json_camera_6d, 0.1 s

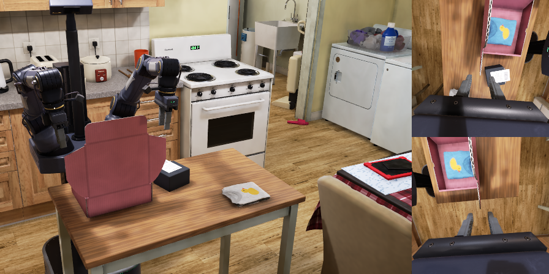R -497 17 1517, 5 90 42, 50 35 -79, 34. L -161 -49 1701, -11 93 34, -50 -35 79, 39. Base. Camera 943, 3 -92 -38
{"right": {"position": [-0.497, 0.017, 1.517], "rotation": [0.864, -0.248, 0.437, 0.501, 0.346, -0.793], "gripper": 0.034}, "left": {"position": [-0.161, -0.049, 1.701], "rotation": [-0.857, 0.086, -0.507, -0.503, -0.348, 0.791], "gripper": 0.039}, "base": [0.000, 0.000, 0.000]}

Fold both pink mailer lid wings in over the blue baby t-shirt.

{"right": {"position": [-0.491, 0.027, 1.525], "rotation": [0.864, -0.249, 0.437, 0.501, 0.347, -0.793], "gripper": 0.027}, "left": {"position": [-0.165, -0.037, 1.704], "rotation": [-0.857, 0.085, -0.508, -0.503, -0.349, 0.791], "gripper": 0.035}, "base": [0.000, 0.000, 0.000]}
